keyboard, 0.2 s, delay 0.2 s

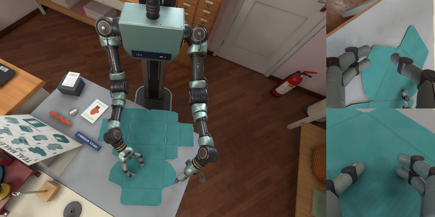R -87 893 56, 52 57 -64, -70 -13 -70, 50, tips 0 -34 145, 12 33 146, -12 33 146. L 143 867 4, -47 77 -44, -69 -63 -36, 30, tips 0 24 145, 12 -22 147, -12 -23 146. Base. Camera 914, 6 90 44, 100 -7 0

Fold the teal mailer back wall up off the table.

R> f3 z5 L> a2 f14
